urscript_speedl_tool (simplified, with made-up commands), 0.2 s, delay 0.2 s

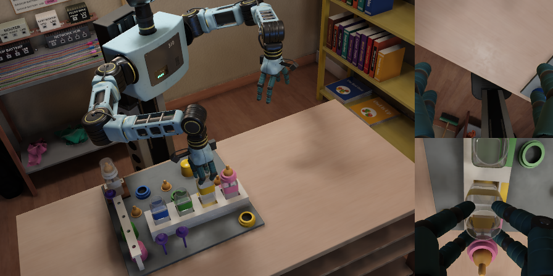R -119 930 923, 0 100 -1, -42 1 91, 17, tips 19 -17 130, 19 16 131, -19 17 130, -19 -17 130. L 137 854 1249, 0 100 0, -60 0 -80, 112, tips 19 66 131, 19 -66 131, -19 -66 131, -19 66 131. Base. Camera 1107, -7 64 76, 99 11 0

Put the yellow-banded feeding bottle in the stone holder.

right: speedl(in_tool([0.000, 0.000, 0.000, 0.00, 0.00, 0.00]), a=5)
right: rq_move(251)
right: set_thumb([0.000, 0.000, 0.000])
right: set_index([0.000, 0.000, 0.000])
right: set_middle([0.000, 0.000, 0.000])
right: set_ring([0.000, 0.000, 0.000])
left: speedl(in_tool([0.000, 0.000, 0.000, 0.00, 0.00, 0.00]), a=5)
left: rq_move(0)
left: set_thumb([0.000, 0.000, 0.000])
left: set_index([0.000, 0.000, 0.000])
left: set_middle([0.000, 0.000, 0.000])
left: set_ring([0.000, 0.000, 0.000])
set_base([0.000, 0.000, 0.00])
